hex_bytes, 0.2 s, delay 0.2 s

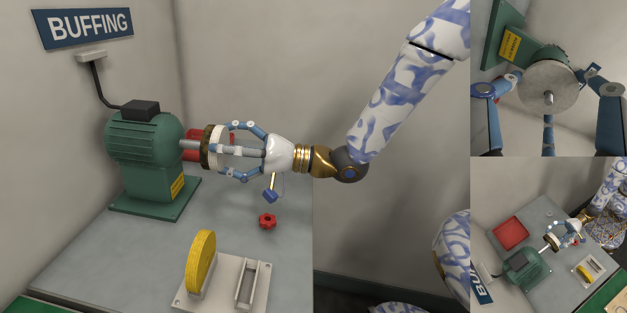R -26 268 485, -97 0 25, 0 -100 0, 92, tips 0 -54 147, 47 27 147, -48 27 146. Base. Camera 427, 0 51 86, 100 0 0

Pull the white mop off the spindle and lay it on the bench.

7FA7FD6CA8108007FC73F800800800800800800800800800800800800
